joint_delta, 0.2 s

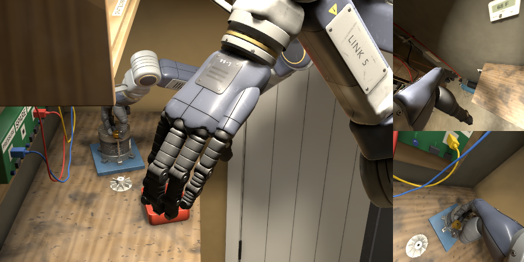R joints 72 49 -62 95 11 -100 64, 453 -503 977, 1 0 -100, 30 -95 0, 21, tips 15 28 124, 24 63 126, 6 65 125, -10 40 66, -21 39 59. L joints 23 104 -28 51 33 -109 27, 626 279 1353, 4 -8 -100, -93 -36 -1, 96, tips 15 12 123, 21 -106 124, 4 -106 125, -13 -107 122, -28 -104 102. Torso joints 632. Base. Camera 850 722 1678, -40 -78 -48, -89 46 0

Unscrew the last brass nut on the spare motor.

R436511529454457417609492t500502500i500494499m500495500r500500500l500500500 L501500501502500498501500 B500500500
